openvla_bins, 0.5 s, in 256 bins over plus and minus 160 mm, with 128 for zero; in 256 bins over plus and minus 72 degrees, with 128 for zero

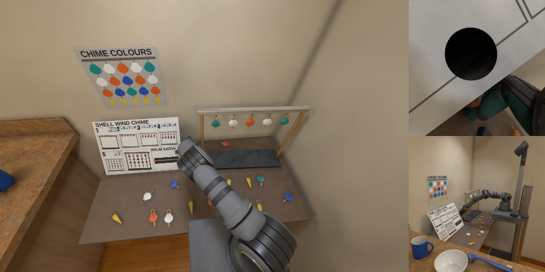R -71 83 1000, 11 65 75, -7 -75 66, 23, tips 13 14 105, 12 63 105, 5 36 59. Base. Head -7 49. Camera 818, 0 -66 -75

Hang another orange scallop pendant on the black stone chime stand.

126 116 101 129 128 125 24 128 128 128 128 128 128 128 128 128 128 128 128 128 128
